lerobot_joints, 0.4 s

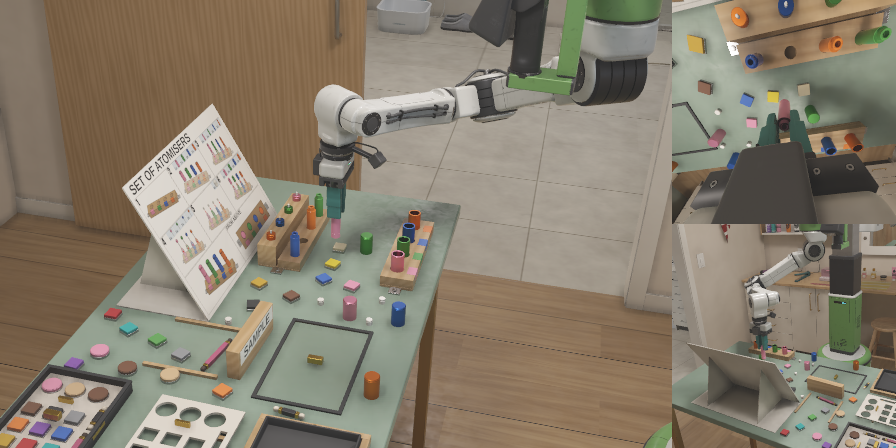R joints 55 63 -94 114 63 -97 54, 809 -25 925, 0 0 -100, 6 -100 0, 18. Torso joints 494. Base. Camera 308 1515 1804, 27 -83 -49, -95 -32 2
{"j1.pos": 55.3, "j2.pos": 62.8, "j3.pos": -93.9, "j4.pos": 113.6, "j5.pos": 63.2, "j6.pos": -97.2, "j7.pos": 53.9, "grip.pos": 20, "t1.pos": 494.4, "forward.pos": 0.0, "left.pos": 0.0, "turn_left.pos": 0.0}

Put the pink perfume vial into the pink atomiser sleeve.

{"j1.pos": 63.0, "j2.pos": 66.3, "j3.pos": -101.4, "j4.pos": 132.6, "j5.pos": 65.1, "j6.pos": -98.0, "j7.pos": 66.6, "grip.pos": 0, "t1.pos": 494.5, "forward.pos": -0.1, "left.pos": 0.0, "turn_left.pos": 0.0}
